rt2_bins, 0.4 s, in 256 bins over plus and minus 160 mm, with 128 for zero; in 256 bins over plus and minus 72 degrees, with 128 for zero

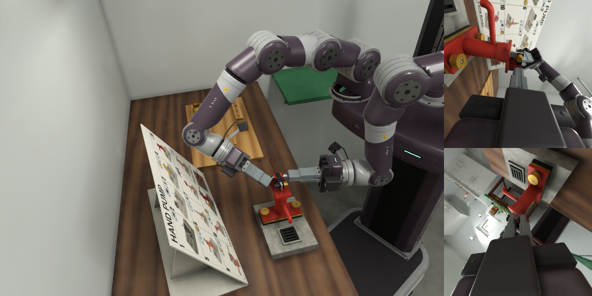R 472 -151 152, -39 76 -51, -31 -64 -70, 12. L 408 -112 154, 78 -63 1, -1 0 100, 0. Base. Camera 909 292 815, -43 -62 -66, -77 63 -8

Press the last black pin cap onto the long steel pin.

0 134 125 128 128 128 128 255 126 135 128 128 128 128 255 128 128 128
